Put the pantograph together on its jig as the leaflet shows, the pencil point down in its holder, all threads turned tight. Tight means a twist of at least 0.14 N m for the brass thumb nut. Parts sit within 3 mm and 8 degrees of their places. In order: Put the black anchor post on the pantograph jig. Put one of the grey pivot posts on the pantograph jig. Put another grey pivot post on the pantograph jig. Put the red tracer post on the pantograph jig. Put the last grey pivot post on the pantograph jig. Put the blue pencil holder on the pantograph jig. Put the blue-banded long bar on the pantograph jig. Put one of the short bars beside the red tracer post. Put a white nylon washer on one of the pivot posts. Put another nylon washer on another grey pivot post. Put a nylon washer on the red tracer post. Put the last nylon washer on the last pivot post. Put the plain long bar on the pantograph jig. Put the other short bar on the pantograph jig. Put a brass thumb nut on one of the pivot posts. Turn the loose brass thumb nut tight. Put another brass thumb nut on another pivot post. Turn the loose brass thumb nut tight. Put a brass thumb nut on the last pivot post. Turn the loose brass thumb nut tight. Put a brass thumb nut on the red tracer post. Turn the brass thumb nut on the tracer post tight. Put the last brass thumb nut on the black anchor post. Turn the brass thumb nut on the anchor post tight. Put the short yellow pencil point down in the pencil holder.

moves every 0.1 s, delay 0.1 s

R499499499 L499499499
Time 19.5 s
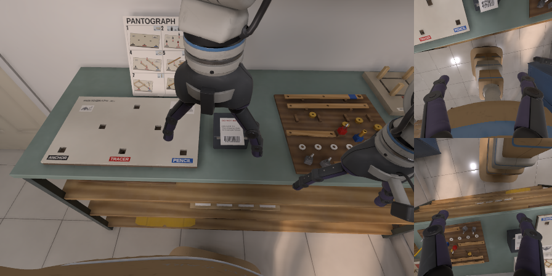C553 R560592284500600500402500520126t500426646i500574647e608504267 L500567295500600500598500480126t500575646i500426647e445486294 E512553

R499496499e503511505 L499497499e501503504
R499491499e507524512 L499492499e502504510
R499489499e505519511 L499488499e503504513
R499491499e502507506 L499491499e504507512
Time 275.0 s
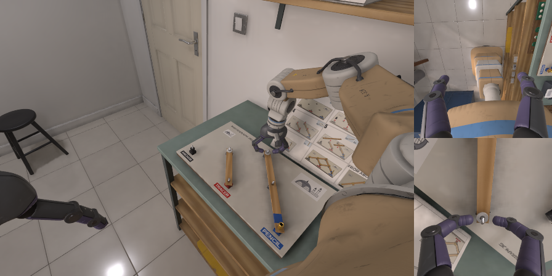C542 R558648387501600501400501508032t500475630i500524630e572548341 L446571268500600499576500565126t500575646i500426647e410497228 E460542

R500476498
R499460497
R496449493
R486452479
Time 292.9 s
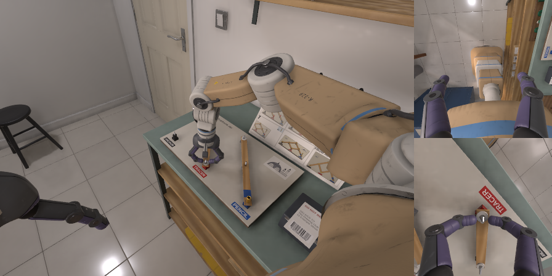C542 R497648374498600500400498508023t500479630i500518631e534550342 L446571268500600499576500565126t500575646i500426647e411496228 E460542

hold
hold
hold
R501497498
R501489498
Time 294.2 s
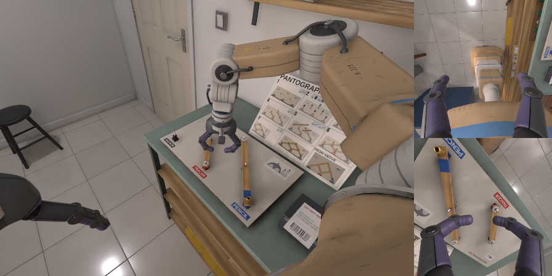C542 R513625362498600501400498508032t500475630i500524631e561534344 L446572268500600499576500565126t500575646i500426647e411497228 E460542

R549499463499501499500
R538499470
R527499478
R514499488
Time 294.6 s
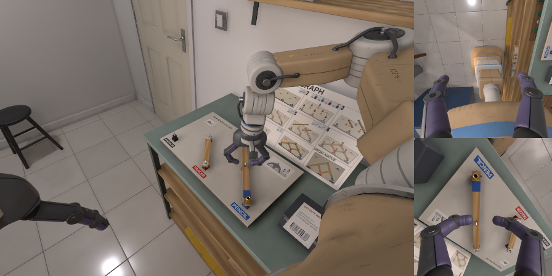C542 R529625351499600501400499508032t500475630i500524631e578537339 L446572268500600499576500565126t500575646i500426647e410497228 E460542

hold
hold
R500499498
hold
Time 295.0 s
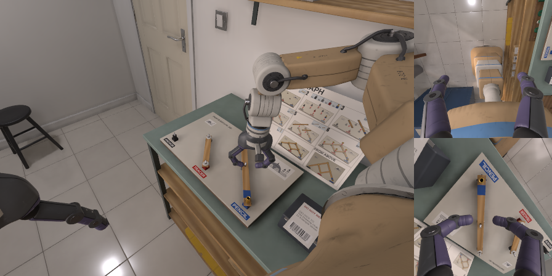C542 R531625350499600500400499509032t500475630i500524631e579537339 L446572268500600499576500565126t500575646i500426647e410497228 E460542

hold
hold
R501499499
hold
hold
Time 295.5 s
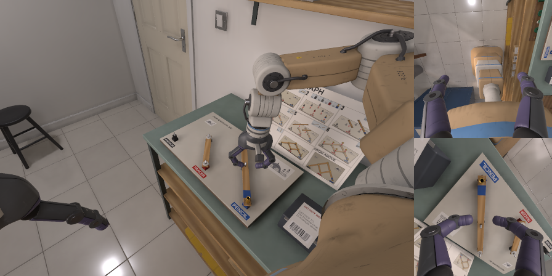C542 R531625350499600500400499509032t500475630i500524631e580537339 L446572268500600499576500565126t500575646i500426647e410497228 E460542

hold
B499500500
B494500500
B487500500
B479500500
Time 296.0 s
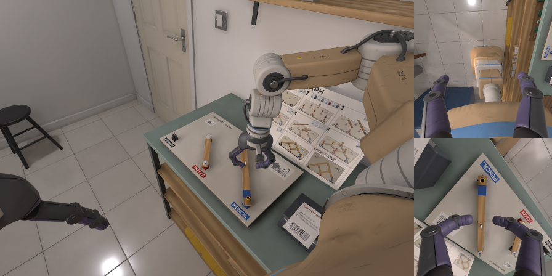C542 R532625349500600500400500509032t500475630i500524631e581537337 L446572268501600499576500565126t500575646i500426647e411497227 E460542

B472500500
B464500500
B458500500
B452500500
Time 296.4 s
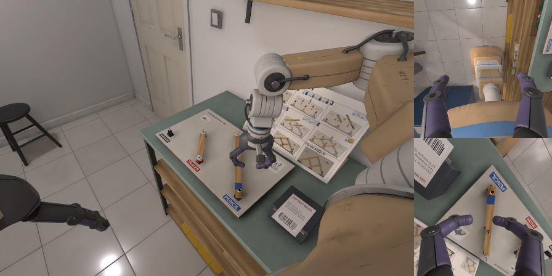C542 R532625349499600500400499509032t500475630i500524631e582537336 L446572268500600499576500565126t500575646i500426647e412497226 E460542

B446500500
B440500500
B437500500
B433500500
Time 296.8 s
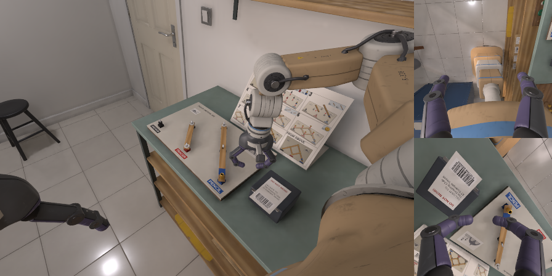C542 R532625349499600500400499509032t500475630i500524631e582537336 L446572268500600499576500565126t500575646i500426647e413497225 E460542

B430500500
B427500500
B426500500
B426500500
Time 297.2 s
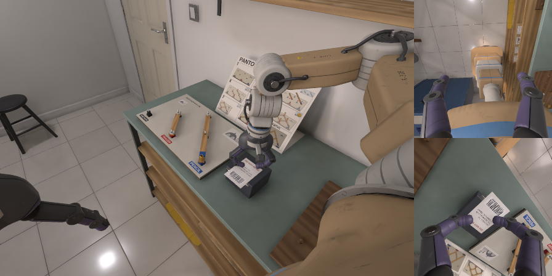C542 R531625350499600500400499509032t500475630i500524631e582537336 L446572268500600499576500565126t500575646i500426647e413497225 E460542

B425500500
B425500500
B426501500
B429501499
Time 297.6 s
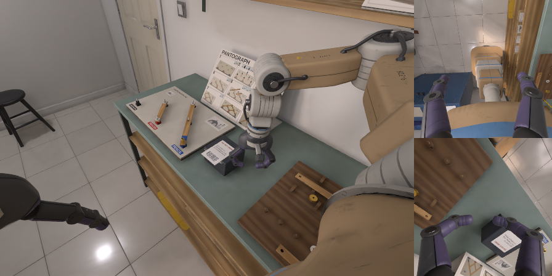C542 R531625350499600500400499509032t500475630i500524631e582537336 L446572268500600499576500565126t500575646i500426647e412497225 E460542

B430500499
B436500500
B439500500
B444500500
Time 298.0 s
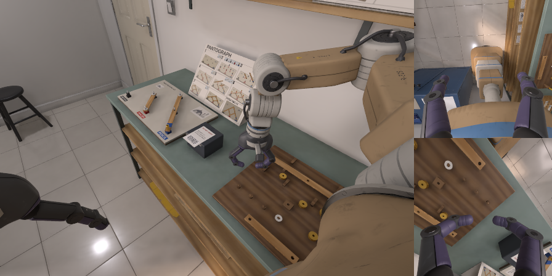C542 R531625350499600500400499509032t500475630i500524631e581537337 L446572268500600499576500565126t500575646i500426647e412497226 E460542

B450500500
B455500500
B462500500
B469500500
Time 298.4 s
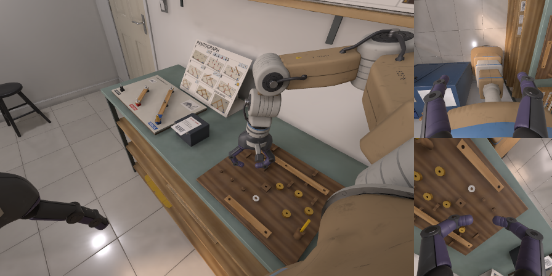C542 R531625350499600500400499509032t500475630i500524631e580537338 L446572268500600499576500565126t500575646i500426647e411497227 E460542

B476500500
B483500500
B490500500
hold
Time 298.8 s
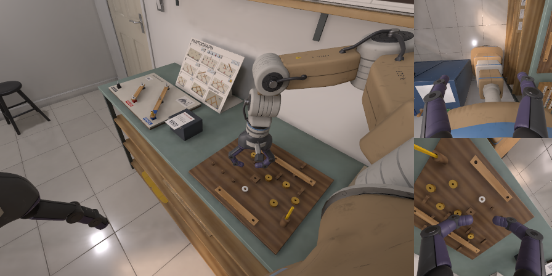C542 R531625350499600500400499509032t500475630i500524631e579537339 L446572269500600499576500565126t500575646i500426647e410497229 E460542

hold
hold
hold
hold
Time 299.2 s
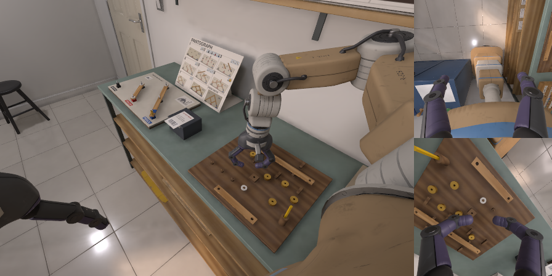C542 R531625350499600500400499509032t500475630i500524631e580537339 L446572268500600499576500565126t500575646i500426647e410497228 E460542

R500510498
R499524499
R499539500
R499547501
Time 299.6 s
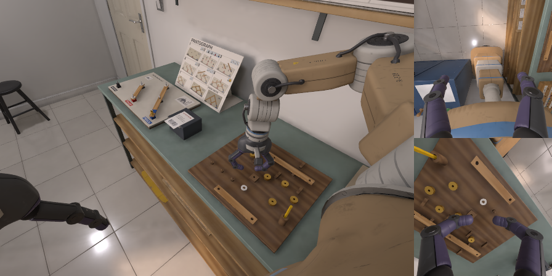C542 R531632350500600500400500508032t500475630i500524631e577541340 L446572268500600499576500565126t500575646i500426647e410497228 E460542

R500543500
R500531499
R500514498
hold
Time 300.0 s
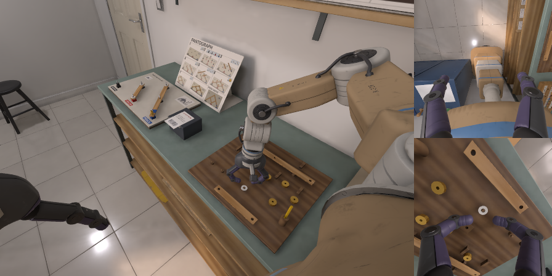C542 R531649350500600499400500509032t500475630i500524631e574547341 L446572268500600499576500565126t500575646i500426647e410497228 E460542

hold
R500498499
R499499499
R499506500
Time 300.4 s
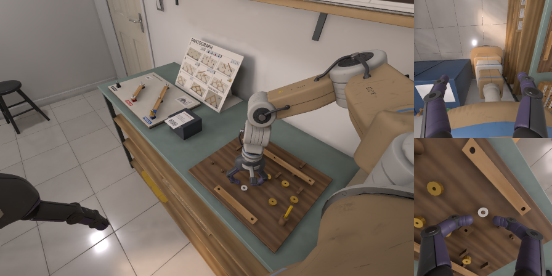C542 R531649350499600500400499509032t500475630i500524631e574547341 L446572268500600499576500565126t500575646i500426647e410497228 E460542

R499512500
R499514500
R499511499
R500506498
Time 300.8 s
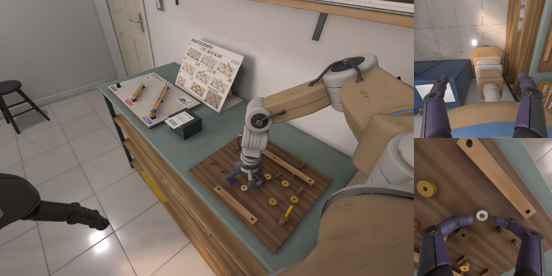C542 R530655351500600500400500509032t500475630i500524631e571550341 L446572268500600499576500565126t500575646i500426647e410497228 E460542

Re495499502
hold
Rt500507500i500495500
hold
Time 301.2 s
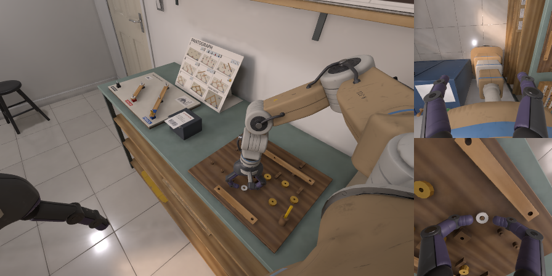C542 R531656351499600500400499509030t500477630i500523631e571550341 L446572268500600499576500565126t500575646i500426647e410497228 E460542

Ri500495500
Ri500494500
Rt500501500i500495500
Rt500502500i500494500
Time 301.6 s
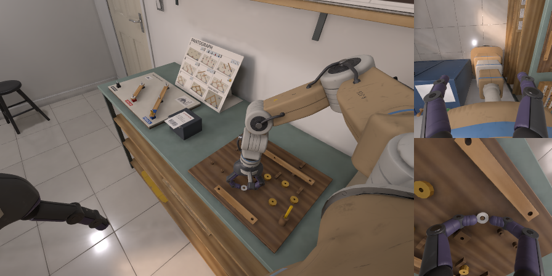C542 R531656351499600500400499509017t500482630i500516631e571550341 L446572268500600499576500565126t500575646i500426647e410497228 E460542

Rt500503500i500494500
Rt500500499i500498499
Rt500502498i500495497
Ri500495496
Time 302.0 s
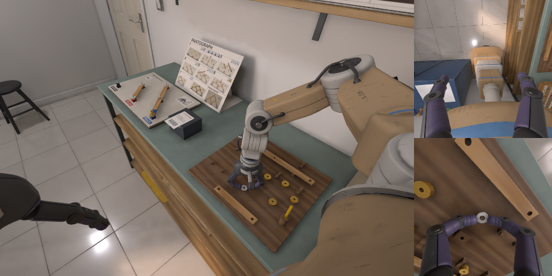C542 R531655351499600500400499509016t500482630i500514631e571550342 L446572268500600499576500565126t500575646i500426647e410497228 E460542

Rt500504498i500494497
hold
hold
R500490499
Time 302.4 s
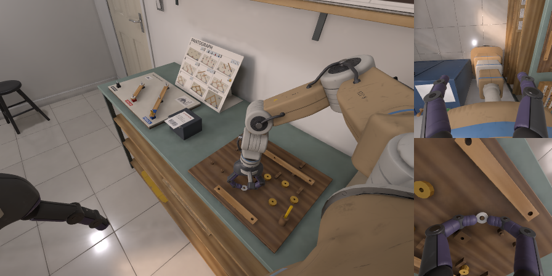C542 R531656351499600500400499509015t500482630i500514631e571550341 L446572268500600499576500565126t500575646i500426647e410497228 E460542

R500480499
R499465498
R499453499
R499444505500500499500e507474499
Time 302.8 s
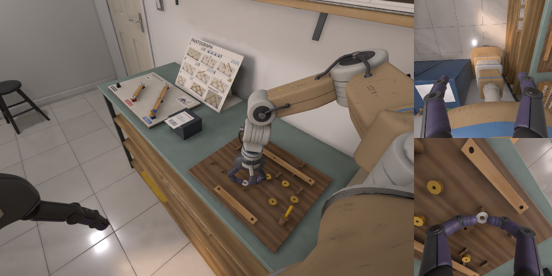C542 R530643351499600500400499509015t500482630i500514631e576544340 L446572268500600499576500565126t500575646i500426647e410497228 E460542

R497444515
R493458534
R489476550
R488489557
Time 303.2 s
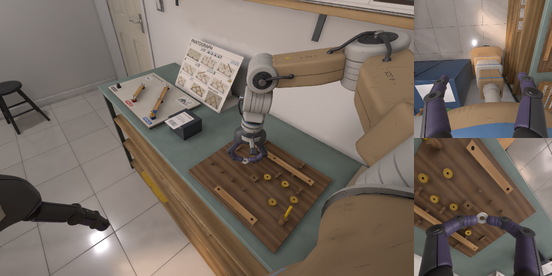C542 R528626364499600500400499509014t500483630i500513631e572537342 L446573268500600499576500565126t500575646i500426647e410497229 E460542

R488495556
R491497545501500500500
R494498529
R497498515
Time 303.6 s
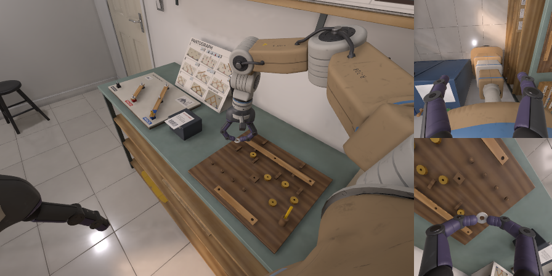C542 R524626383499600499400499509014t500483630i500514631e556537344 L446573268500600499576500565126t500575646i500426647e410497228 E460542

R499498504
hold
hold
hold
B501500500
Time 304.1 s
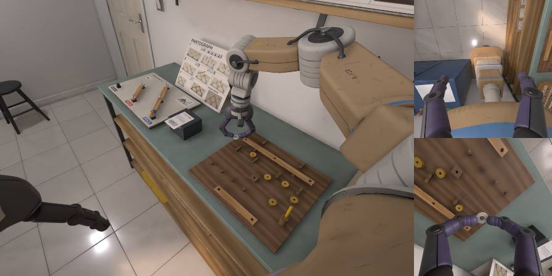C542 R524625385499600500400499509014t500483630i500514631e555537345 L446573268500600499576500565126t500575646i500426647e410497228 E460542

B504500500
B508500500
B512500500
B515500500
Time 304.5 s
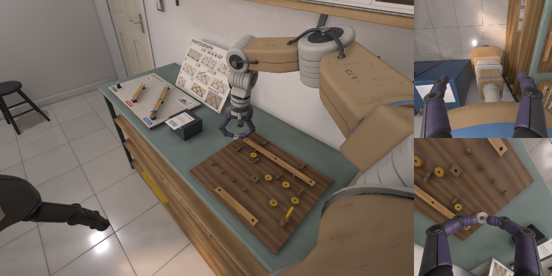C542 R523625385499600500400499509014t500483630i500514631e554537346 L446573268500600499576500565126t500575646i500426647e409497229 E460542

B518500500
B521500500
B525500500
B528500500
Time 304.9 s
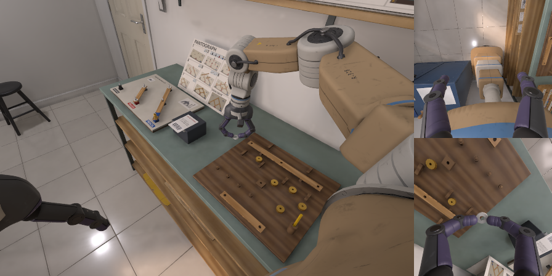C542 R523625385499600500400500509014t500483630i500514631e554537346 L446573268500600499576500565126t500575646i500426647e409497229 E460542

B531500500
B534500500
B535500500
B538500500
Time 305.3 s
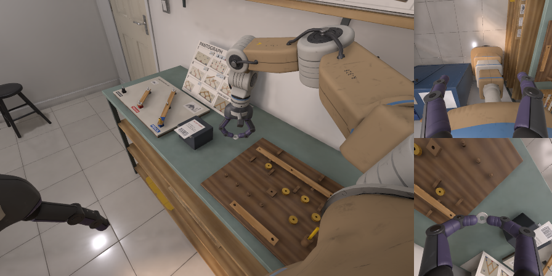C542 R523626385500600500400500509014t500483630i500514631e553537346 L446573268500600499576500565126t500575646i500426647e409497230 E460542

B540500501
B543500501
B544500500
B545500500
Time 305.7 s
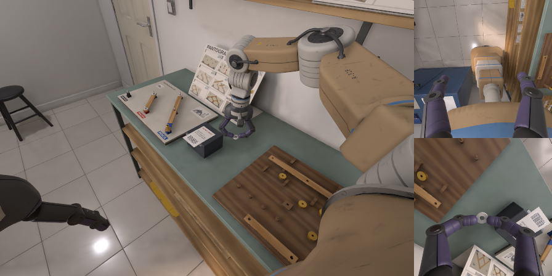C542 R523625385499600500400499509014t500483630i500514631e553537346 L446573268500600499576500565126t500575646i500426647e408497230 E460542

B547500500
B548500500
B548500500
B549500500
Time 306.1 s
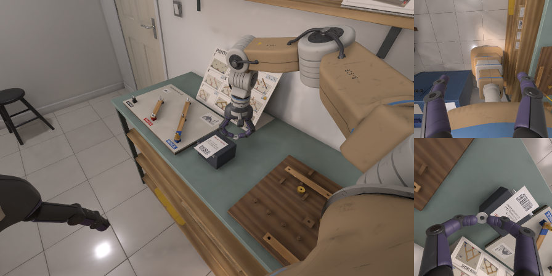C542 R523626385499600500400500509014t500483630i500514631e553537347 L446573268500600499576500565126t500575646i500426647e408497230 E460542

B549500500
B549500501
B549500501
B547500500
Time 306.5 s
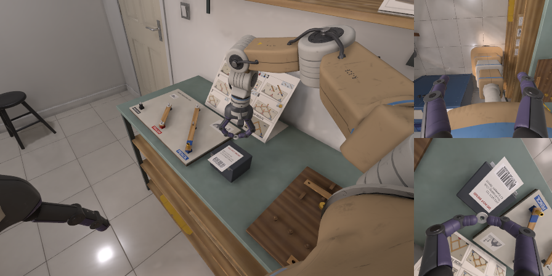C542 R524626385500600500400500509014t500483630i500514631e553537346 L446573268500600499576500565126t500575646i500426647e409497230 E460542

B547500500
B545500500
B544500500
B543500500
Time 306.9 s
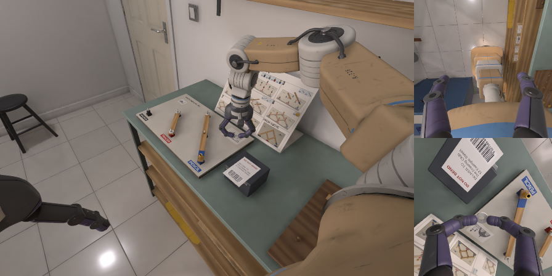C542 R524625385500600500400500509014t500483630i500514631e554537346 L446573268500600499576500565126t500575646i500426647e409497230 E460542

B540500500
B539500500
B538500500
B534500500
